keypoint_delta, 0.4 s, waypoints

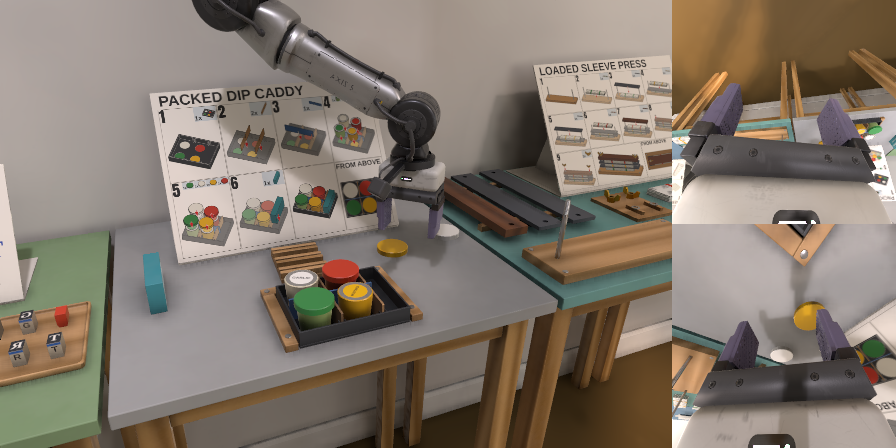R 116 355 758, 0 100 0, -91 0 42, 73. L 437 175 325, 0 100 0, -100 0 -1, 94. Base. Camera 1231, 0 42 91, 100 1 0

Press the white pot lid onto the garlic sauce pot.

R582512603499501500499500500 L500500500 B500500500
